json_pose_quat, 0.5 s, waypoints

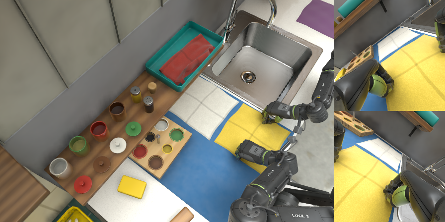R 388 -87 15, 13 10 -99, 99 -1 13, 0, tips 16 40 122, 24 46 124, 5 43 123, -13 46 122, -28 49 109. L 391 98 15, 13 -9 -99, -99 1 -13, 0, tips 14 -36 123, 18 -44 123, 5 -43 123, -13 -47 122, -27 -49 109. Base. Camera 428 584 1038, 29 -38 -88, -79 -61 0
{"right": {"position": [0.388, -0.087, 0.015], "rotation": [0.010, 0.705, 0.704, 0.081], "gripper": 0.000, "thumb": [0.016, 0.040, 0.122], "index": [0.024, 0.046, 0.124], "middle": [0.005, 0.043, 0.123], "ring": [-0.013, 0.046, 0.122], "little": [-0.028, 0.049, 0.109]}, "left": {"position": [0.391, 0.098, 0.015], "rotation": [0.015, -0.698, 0.712, -0.078], "gripper": 0.000, "thumb": [0.014, -0.036, 0.123], "index": [0.018, -0.044, 0.123], "middle": [0.005, -0.043, 0.123], "ring": [-0.013, -0.047, 0.122], "little": [-0.027, -0.049, 0.109]}, "base": [0.000, 0.000, 0.000]}

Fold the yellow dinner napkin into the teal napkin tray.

{"right": {"position": [0.388, -0.087, 0.023], "rotation": [0.012, 0.705, 0.704, 0.082], "gripper": 0.047, "thumb": [0.015, 0.014, 0.124], "index": [0.021, 0.077, 0.126], "middle": [0.004, 0.076, 0.126], "ring": [-0.013, 0.076, 0.122], "little": [-0.028, 0.080, 0.109]}, "left": {"position": [0.392, 0.099, 0.023], "rotation": [0.016, -0.698, 0.711, -0.079], "gripper": 0.049, "thumb": [0.015, -0.015, 0.124], "index": [0.021, -0.079, 0.125], "middle": [0.004, -0.080, 0.125], "ring": [-0.013, -0.075, 0.123], "little": [-0.028, -0.080, 0.110]}}
